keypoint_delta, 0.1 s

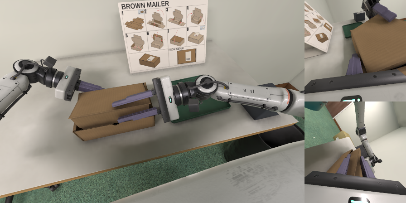R -97 317 211, -96 17 -21, -26 -78 57, 39. L -183 398 355, 87 50 7, 8 0 -100, 0. Base. Head -16 52. Camera 1234, 0 79 62, 100 0 0

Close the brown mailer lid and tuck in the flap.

R502501496511525482492493522 L500501500500499499501499499
